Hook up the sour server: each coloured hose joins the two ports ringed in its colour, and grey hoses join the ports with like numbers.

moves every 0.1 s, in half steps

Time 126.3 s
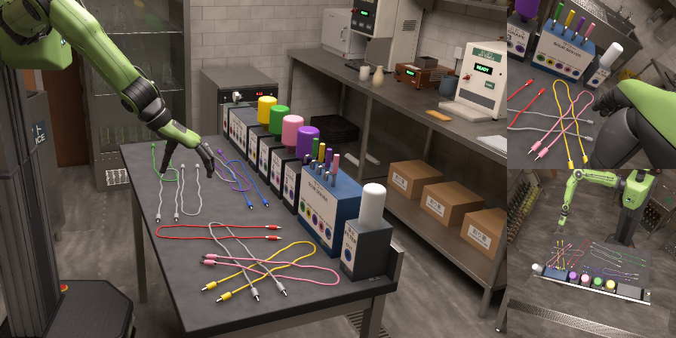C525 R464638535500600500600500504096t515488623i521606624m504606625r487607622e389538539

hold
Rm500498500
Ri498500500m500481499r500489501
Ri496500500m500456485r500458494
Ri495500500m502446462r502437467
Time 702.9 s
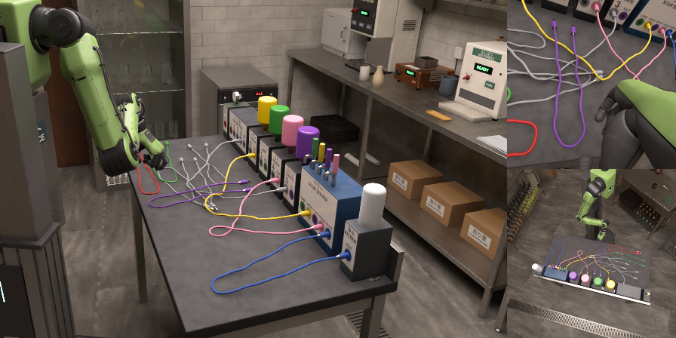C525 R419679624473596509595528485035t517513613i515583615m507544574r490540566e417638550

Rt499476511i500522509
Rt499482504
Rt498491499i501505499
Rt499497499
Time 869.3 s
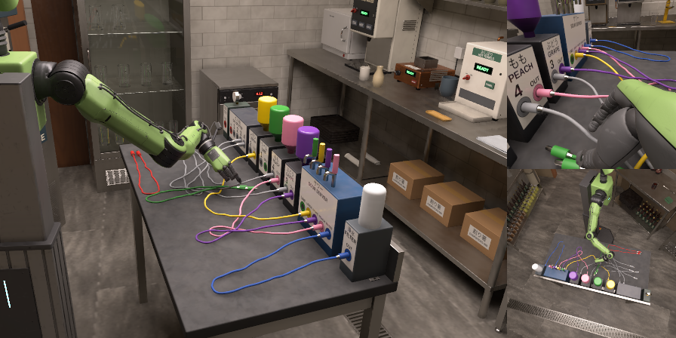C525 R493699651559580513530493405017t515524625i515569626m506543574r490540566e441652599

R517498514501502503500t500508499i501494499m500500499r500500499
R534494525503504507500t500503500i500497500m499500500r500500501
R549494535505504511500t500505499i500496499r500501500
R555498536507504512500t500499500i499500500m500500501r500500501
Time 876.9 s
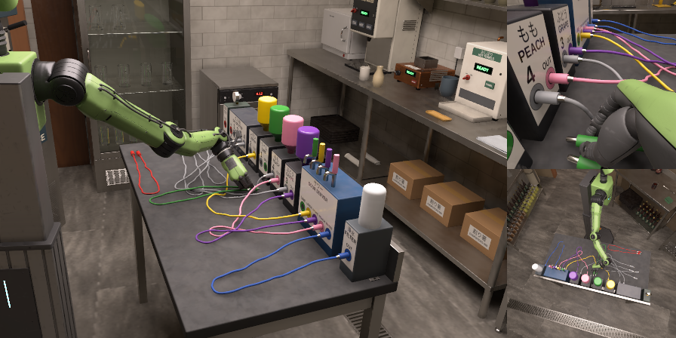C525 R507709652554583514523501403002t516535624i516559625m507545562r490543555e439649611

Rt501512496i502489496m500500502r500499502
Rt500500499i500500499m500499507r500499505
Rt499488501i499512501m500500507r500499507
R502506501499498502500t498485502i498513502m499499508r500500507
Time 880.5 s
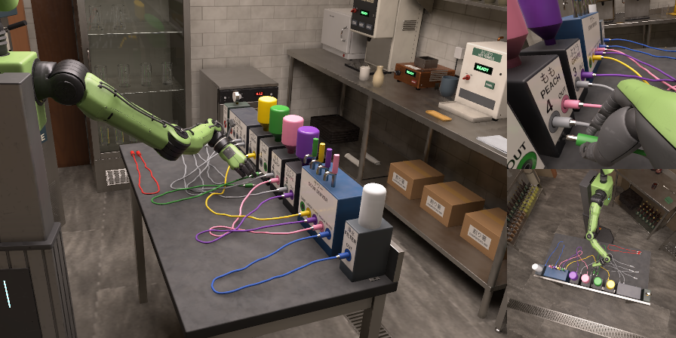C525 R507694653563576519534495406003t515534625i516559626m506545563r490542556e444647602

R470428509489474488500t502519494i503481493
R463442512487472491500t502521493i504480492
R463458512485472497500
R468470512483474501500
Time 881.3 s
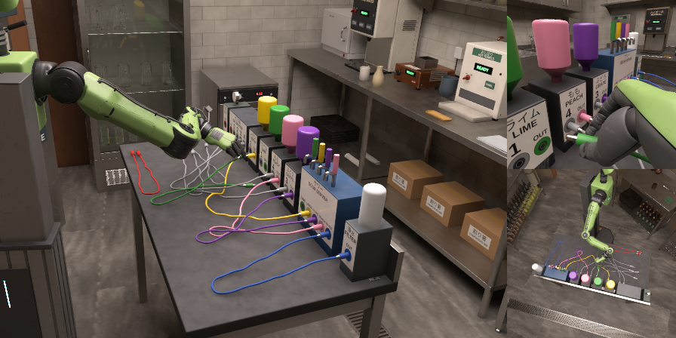C525 R496680658557578525564477426003t516534625i516559626m506545563r489544556e451642592

R497500501499498502500i501491497
Rt501511497
R500500500
hold
hold
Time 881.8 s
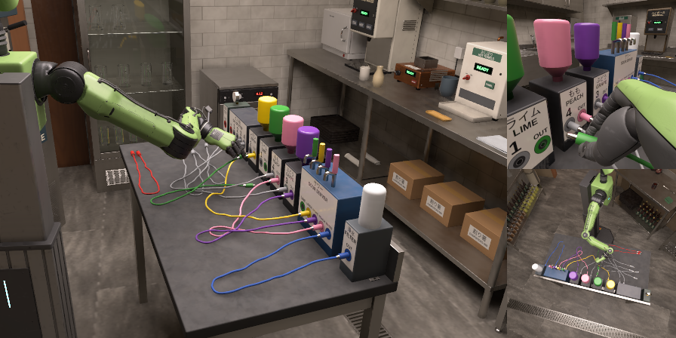C525 R496680658557579525564477427003t516534625i516559626m506545563r489544556e451642592

B500500493
B500500479
B500500463
R502500497500500500500t500510497 B500500450
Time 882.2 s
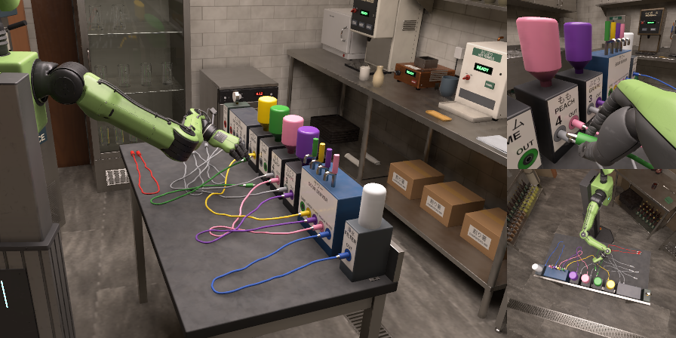C525 R501680649558579521559477423003t516534625i516559626m506545563r489544556e453642586

B500500440
R501500498 B500500433
B500500430
R500498500500502500500 B500500431
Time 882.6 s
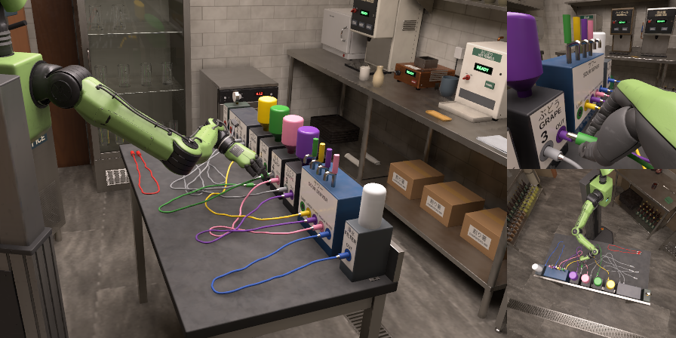C525 R517680615561579509543477413003t516534625i516559626m506545563r489544556e457642563

B500500435
R498500499500500500500 B500500444
R497500501t499510497i502490497 B501500456
B501500469
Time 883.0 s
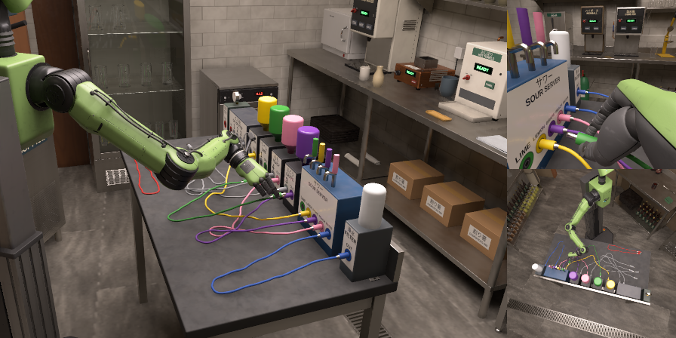C525 R524680586562579499528477407003t516534625i516559626m506545563r489544556e456642543

B500500484
R499498504
hold
hold
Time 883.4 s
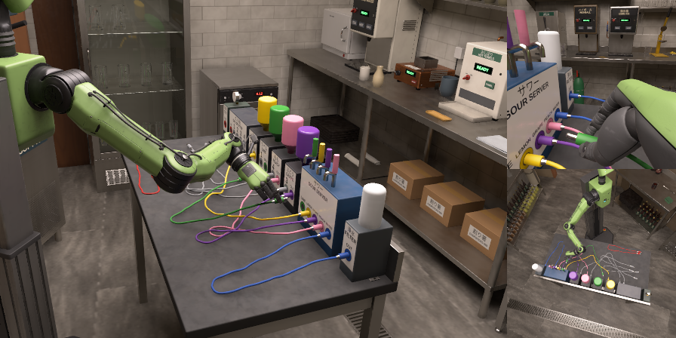C525 R526680579562579497524477406003t516534625i516559626m506545563r489544556e456642540

hold
hold
hold
R513508509502498504500
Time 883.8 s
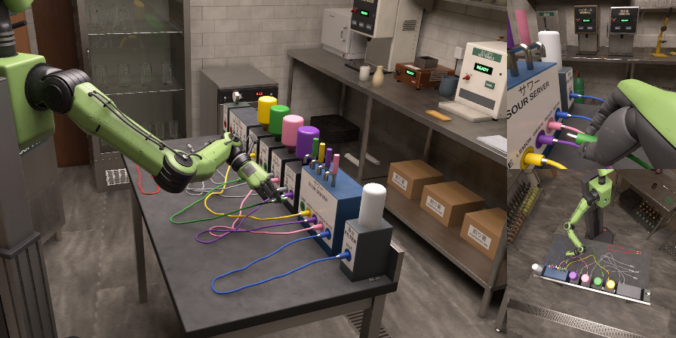C525 R526680579561579497525477406003t516534625i516559626m506545563r489544556e456642540

R530520520505498511500t499511497i501489497
R538532530509496516500t499512496i501488496
R538538537512494515500t500515495i502486495
R528540538513492513500t501517494i503484494
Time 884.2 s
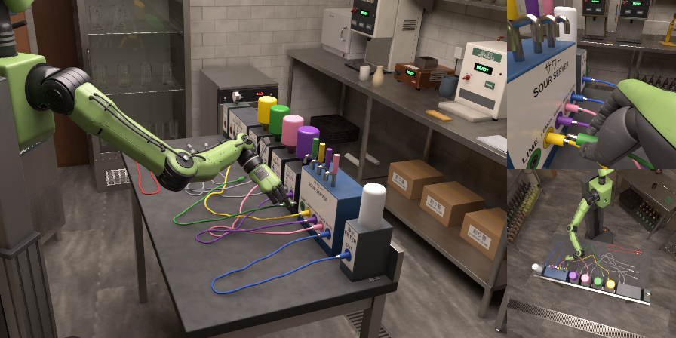C525 R534688586552585505530487405003t515534625i516559626m506545563r489544556e455645549

R519538537512492511500t501519493i503482493
R512532532510494507500t501521493i503480492
R507526526508494506500t502522492i504478491
R503514514t501519493i503481492
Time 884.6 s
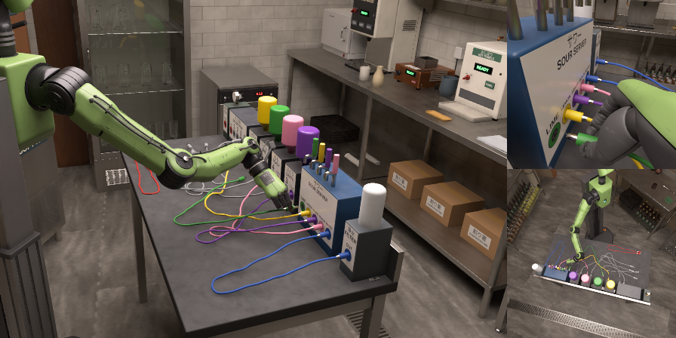C525 R536695593547587513534496406002t515535625i516559626m506545563r489544556e454648556

R499506504t500513496i502487496
R500500500501500498500t500510497i502489497
hold
hold
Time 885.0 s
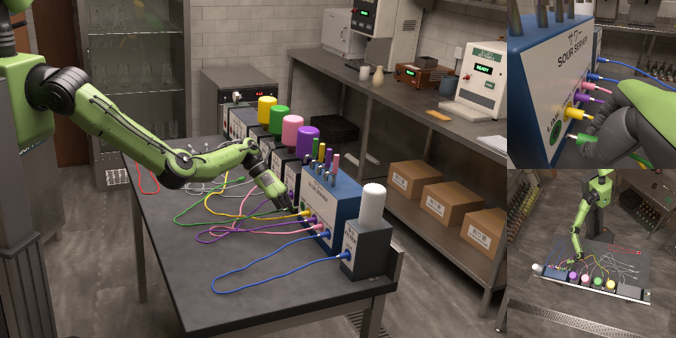C525 R536695593548587514535496406003t515534625i516560626m506545563r489544556e454648556

Ri502488496
hold
R508498503502500501500
R516500506503500502500
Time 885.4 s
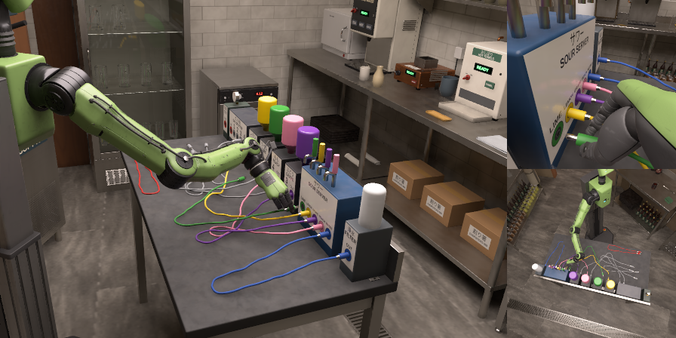C525 R537695593547587514534497406003t515534625i516559626m506545563r489544556e454648556

R517500507503500502500
R514500504
R512500503503500499500
R511500505504500501500
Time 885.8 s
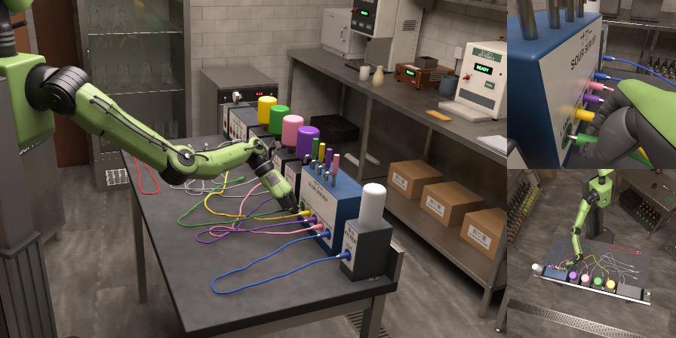C525 R540695594546587517534500406003t515534625i516559626m506545563r489544556e455647559

R508498503
R503498502
Rt502513496i502487495
Rt502515495i502485494
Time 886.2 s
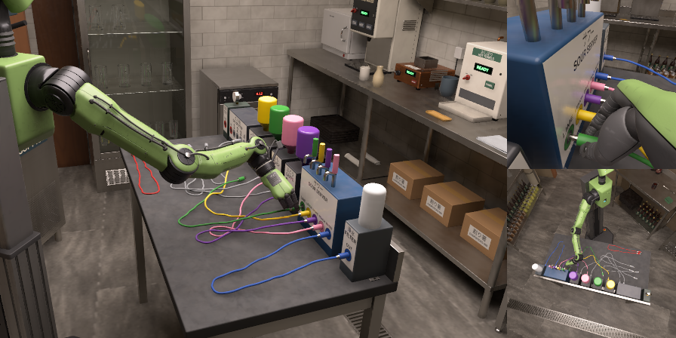C525 R541695594546587517534500406003t514534625i516559626m506545563r489544556e455646561

Rt503518494i503482493
R503500502t504526490i505475489
R507500504t504529488i505472487
R508500506502500501500
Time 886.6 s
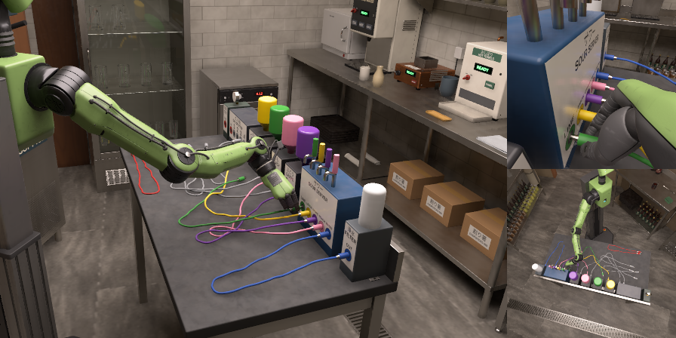C525 R541695594546587517534501406002t514535624i516559626m506545563r489544556e455646561

R509500508503500499500t505528488
R511500509503498499500
R512500511503498499500
R514500512504500501500
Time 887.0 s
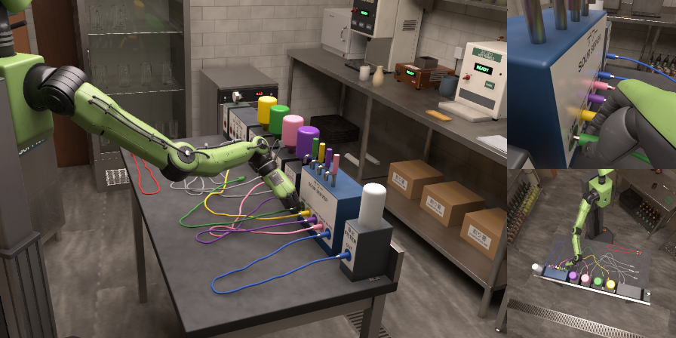C525 R543695595545587519534503406001t513536624i516560626m506545563r489544556e456645563

R513502509t508527488
R509502508
R509502508
hold
hold
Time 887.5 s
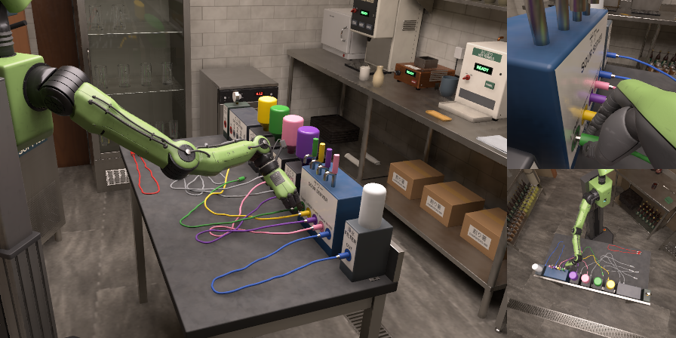C525 R543695595545587519534504406001t512537624i516560626m506545563r489544556e456645564

R504502505t506516494i503482493
R499502504498498499500t501503499i500497499
R498502503498498499500t500499500i500501500
R494502501497496498500t499497500i499502500
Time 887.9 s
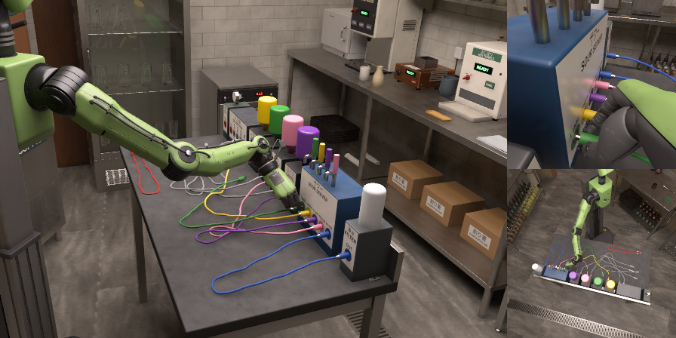C525 R542695596545587519534503406003t512536624i516563626m506545563r489544556e456645563

R484502494493486493500t500496500i500502500
R478502490488476489500t500493500i499504499m500500502r500499502
R474502488486470488500t502494500m500500504r500498505
R477504487488472489500i499502499m500499504r501497506
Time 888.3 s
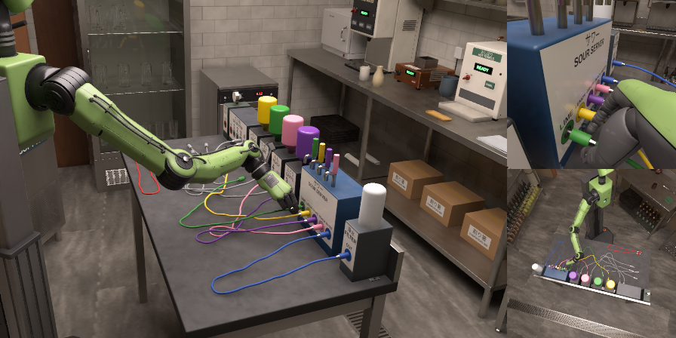C525 R538695594548586519548493413011t512529624i515566626m506545565r489542558e454647552

R486504493493482496500t502499501i500499500m500497505r501498507
R494502501i500499500m500498505
Rt501500500m500500503r500500503
Rm500500502
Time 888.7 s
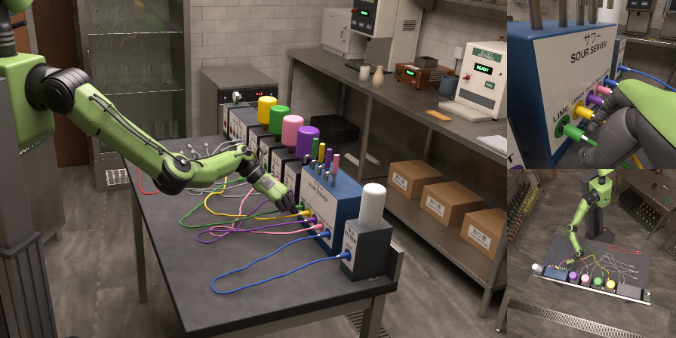C525 R537696593548585520555489417011t514528625i515566625m506542570r490540565e454647547

R500500500500500500500m500500502r500500501
Rm500500502
Rt500504500i500495500m500501503
hold
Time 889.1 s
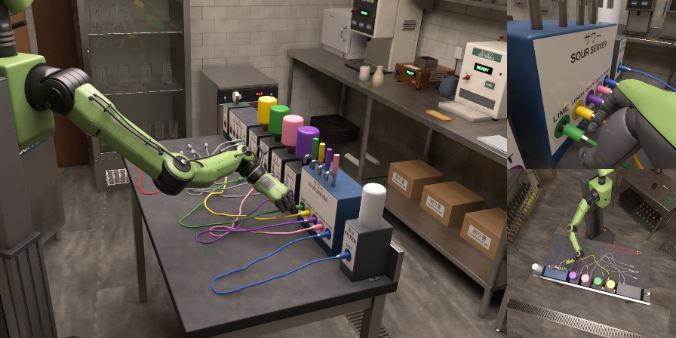C525 R537696593548585520555489417010t515529624i515565626m506542573r490540566e454647547

Rt500504500i500495500
Rt500504500i500494500
hold
Rt500504500i501494500
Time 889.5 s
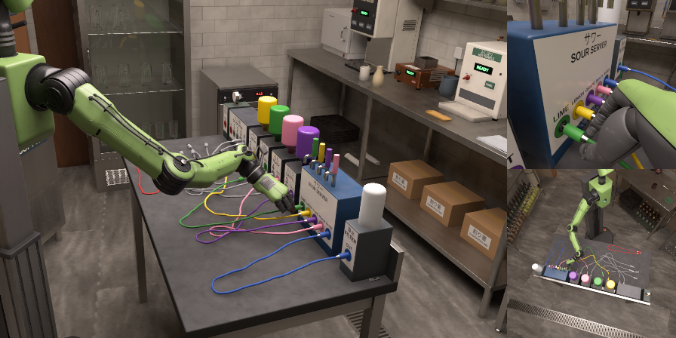C525 R537696593548585520555489417002t515534624i516558626m506543574r490540566e454647547

Rt500504500i501494500
Rt500504500i500497499
Rt500505500i500499499
Rt500506500
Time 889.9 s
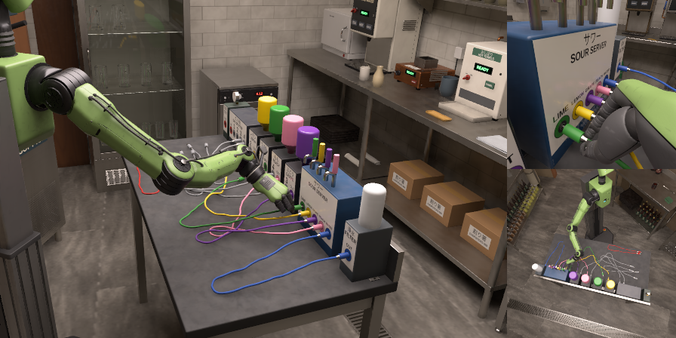C525 R537696593548585520555489417000t514536625i516557626m506543574r490540566e454647547

hold
Rt502511496i502486496m500500499r500500499
Rt503522490i504475490m500500497r500500497
Rt505532484i507465483
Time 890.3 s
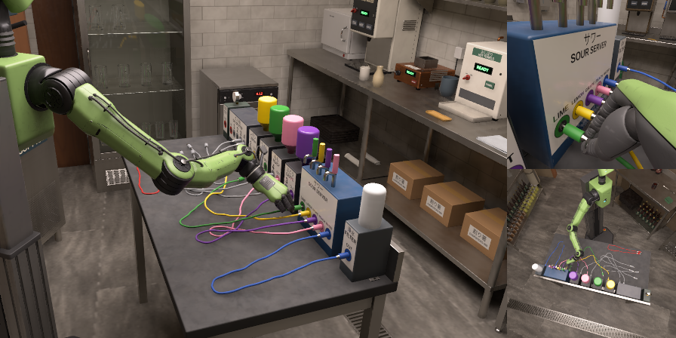C525 R536696593548585520555489417000t514538625i517557626m506543573r490540565e454647547

Rm500500497r500500497
Rm500500497r500500497
R504500505m500500497
R505500503m500500497r500500497
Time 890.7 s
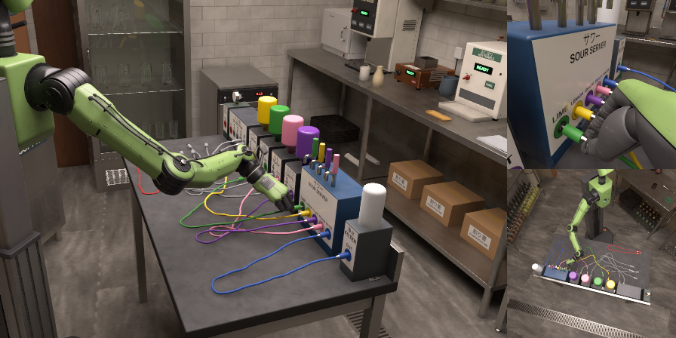C525 R537696593548585520555489417000t514538625i516555626m506543569r490540561e454647547

R508498506m500500497
R515498510502500501500m500500497r500501497
R521498516504498501500m500500497
R525500517506498502500
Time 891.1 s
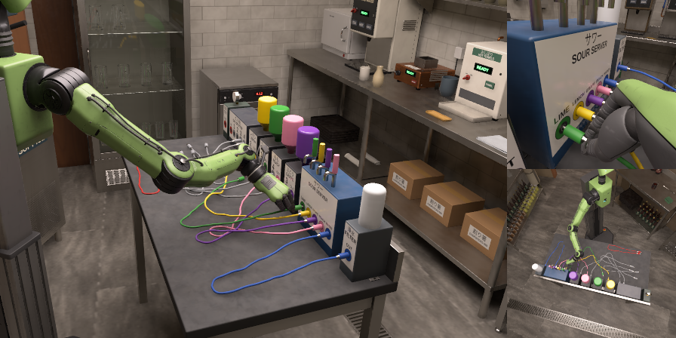C525 R537695593547586520554490417000t514538625i516555626m507543566r490541558e454648549

R529500517m500501498r500501499
R531498515
R531496515504496498500r499501499
Rm500501499
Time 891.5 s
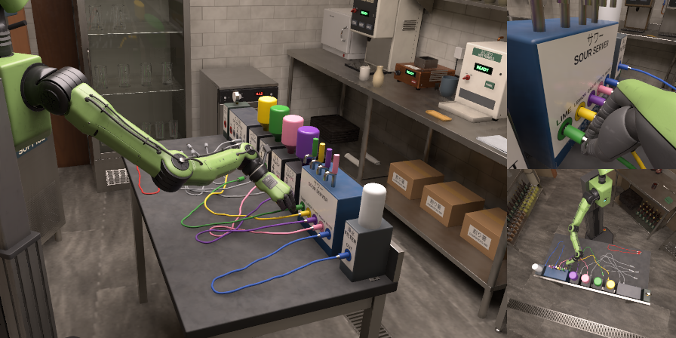C525 R539695594547586521554491416000t514538625i516556626m507544564r490542556e454647551

Rr500501499
R522500514
hold
R518502512t505529486i506471485m500500501r500500501
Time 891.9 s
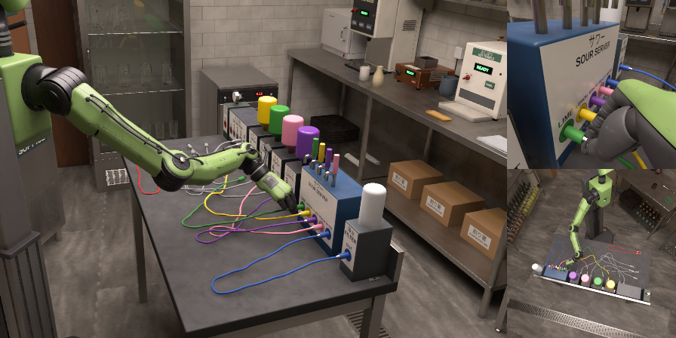C525 R539695594547586521554491416000t514538625i516556626m507545563r490543555e454647552

R513502509502496497500t503513494i503487494m500500503r500498504
R507502504499496497500t501494499i500506499m500497507r500496507
R501500503t501487500i499513499m500498509r500498506
R494498501498498499500t502485501i499514500r500499506
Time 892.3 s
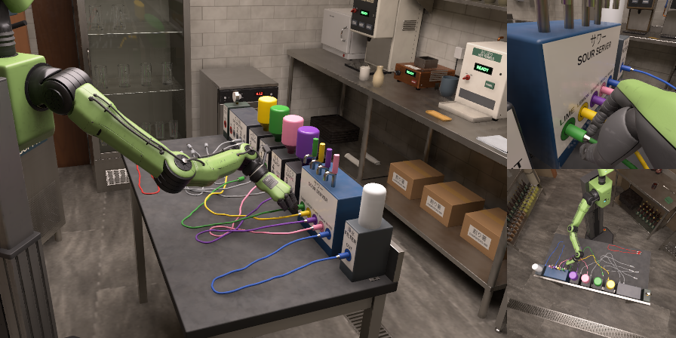C525 R539695594548585521555490417004t515533624i516561625m507543570r490540562e454647549

R489498498t500490501i499512500m500501504r500500504
R482486491498502496500t500497500i500504500
R476464486494504494500i500499500
R461452486495506489500
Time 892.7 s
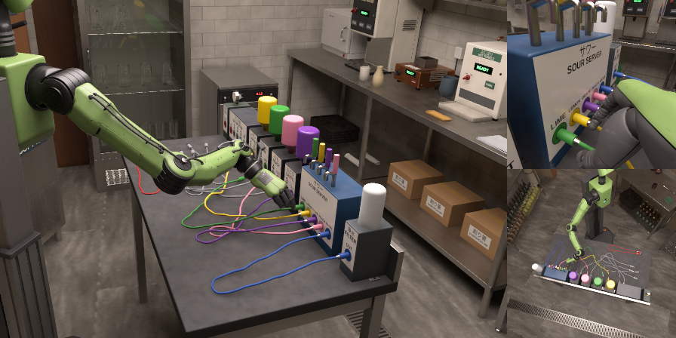C525 R534690592551584517553485416018t515524624i515571625m507544574r490540566e454646545

R439454484497508486500i500498500
R419466477501508484500
R408482473506506484500
R411494472509504487500
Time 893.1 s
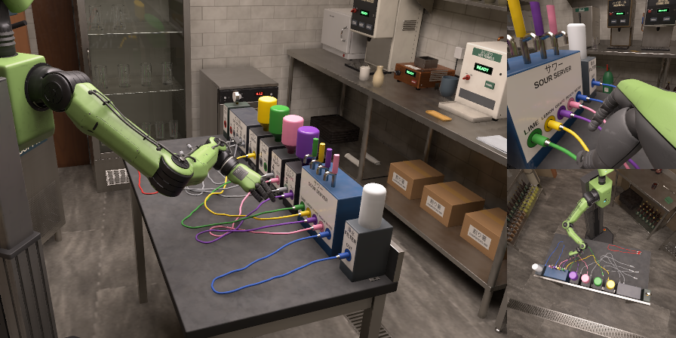C525 R517684587562577517547481414018t515524624i515570625m507544574r490540566e454641534

R421502474510502492500
R446506481508500496500
R477504492
hold
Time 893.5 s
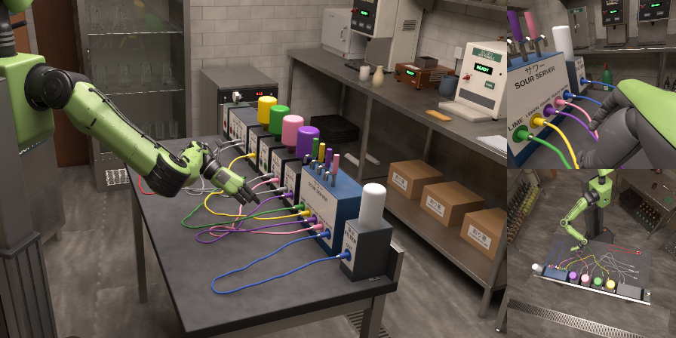C525 R508684584564574520546483413018t515524624i515570625m507544574r490540566e454638527

hold
hold
B501500504
B506500516
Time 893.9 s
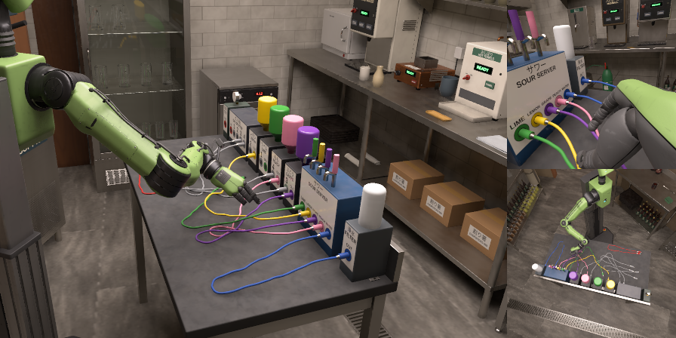C525 R508684586564574520546484413018t515524624i515570625m507544574r490540566e454639527

B512500533
R500500507 B518501548
B522501559
B524501565
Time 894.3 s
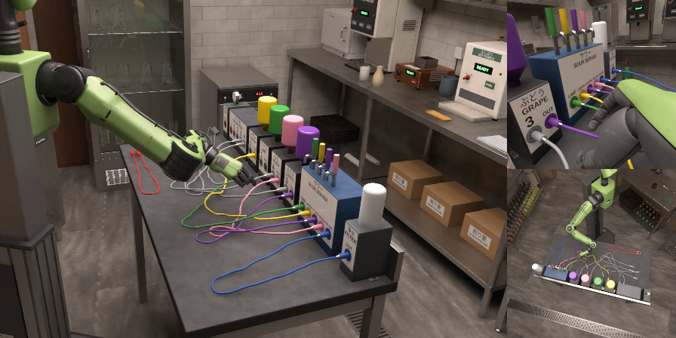C525 R503684619560574530559484421018t515524624i515570625m507544574r490540566e458639550

B524502566
B523501563
B520501554
B516501542
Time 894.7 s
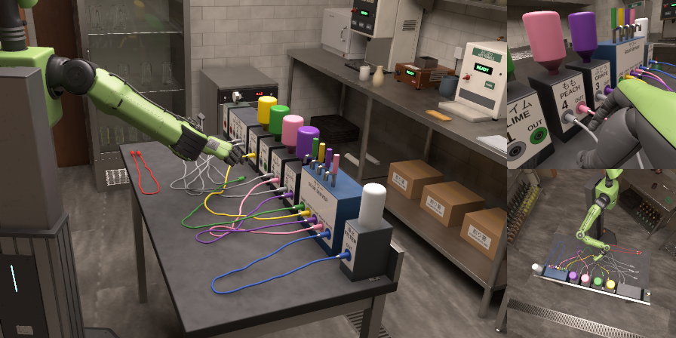C525 R491684657554574540572483433018t515524624i515570625m507544574r490540566e459639582

B510500527
hold
R500500493
hold
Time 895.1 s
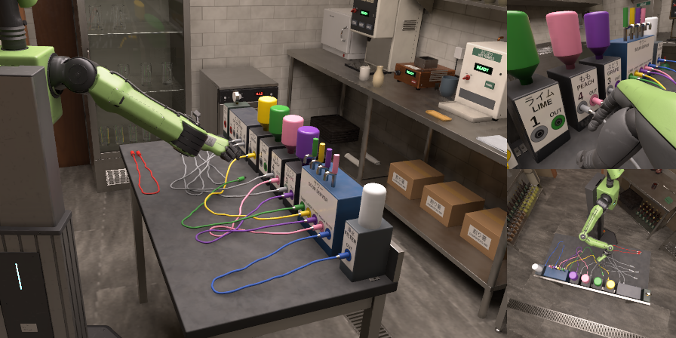C525 R488684663553574541574483435018t515524624i515570625m507544574r490540566e459639590

hold
hold
hold
hold
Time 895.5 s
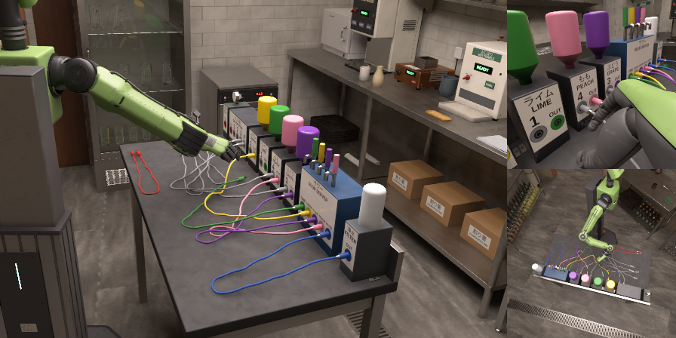C525 R488684662553574541574484435018t515524624i515570625m507544574r490540566e459639589

R501498498
hold
hold
R498518503499498504500
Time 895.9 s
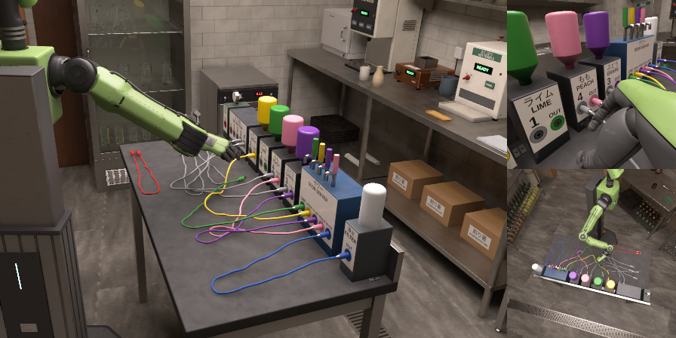C525 R488684662552574542575484435018t515524624i515570625m507544574r490540566e459639589

R498538506501496510500
R498548506499496512500
R498550503499496512500
R498546503501498510500
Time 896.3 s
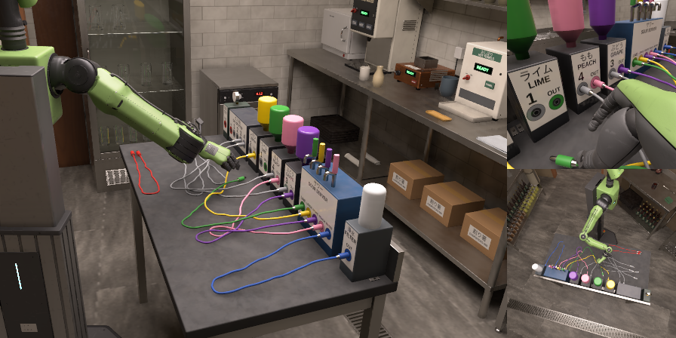C525 R488695663544579543578490438018t515524624i515570625m507544574r490540566e456644588

R499536502502498508500
R498522499
hold
hold
hold
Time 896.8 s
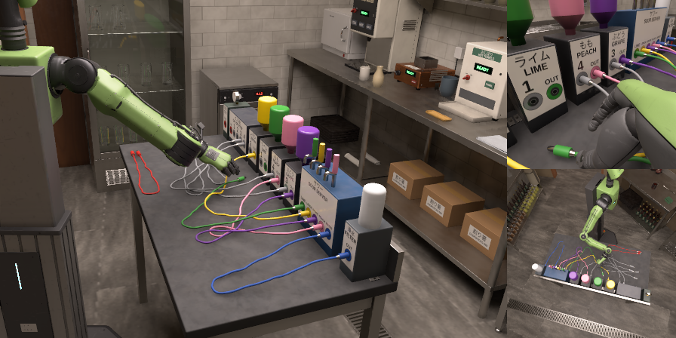C525 R488699664542580544578493438018t515524624i515570625m507544574r490540566e454646588

R512496518497504501500t500503499i500497499
R527492532497506501500t501513497i501488497m500500498r500501498
R533498541498506503500t500505499i500496499m499500500r500501500
R534510539498506506500t501513497i502488497m500500498r500500498
